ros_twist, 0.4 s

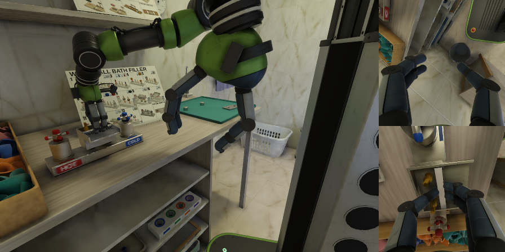R 582 9 103, -4 3 -100, -86 51 5, 8, tips 0 -14 145, 12 11 146, -12 11 146. L 210 221 202, 38 -1 -93, -93 0 -38, 60, tips 0 39 145, 12 -38 146, -12 -38 146. Base. Camera 164 476 314, 21 -91 -36, -98 -22 -2

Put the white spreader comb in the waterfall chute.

right_twist: {linear: {x: -0.003, y: -0.001, z: 0.000}, angular: {x: 0.02, y: 0.01, z: 0.00}}
right_gripper: {position: 0.013}
right_thumb: {thumb_x: 0.000, thumb_y: -0.026, thumb_z: 0.006}
right_index: {index_x: 0.000, index_y: 0.025, index_z: 0.006}
right_middle: {middle_x: 0.000, middle_y: 0.025, middle_z: 0.006}
left_twist: {linear: {x: 0.000, y: 0.000, z: 0.000}, angular: {x: 0.00, y: 0.00, z: 0.00}}
left_gripper: {position: 0.060}
left_thumb: {thumb_x: 0.000, thumb_y: 0.000, thumb_z: 0.000}
left_index: {index_x: 0.000, index_y: 0.000, index_z: 0.000}
left_middle: {middle_x: 0.000, middle_y: 0.000, middle_z: 0.000}
cmd_vel: {linear: {x: 0.000, y: 0.000}, angular: {z: 0.000}}
